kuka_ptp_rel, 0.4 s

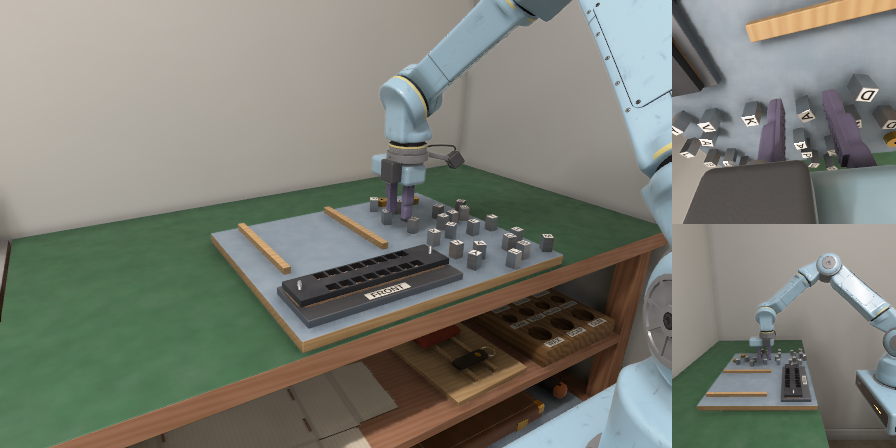R joints 34 43 35 97 -46 58 -92, 586 -102 73, 0 0 -100, 100 1 0, 32. Torso joints 525. Camera -37 391 363, 81 -46 -37, -50 -87 0

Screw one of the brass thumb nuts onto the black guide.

PTP_REL {A1 -1.17, A2 10.95, A3 -3.16, A4 -25.21, A5 -3.22, A6 15.02, A7 -17.48}
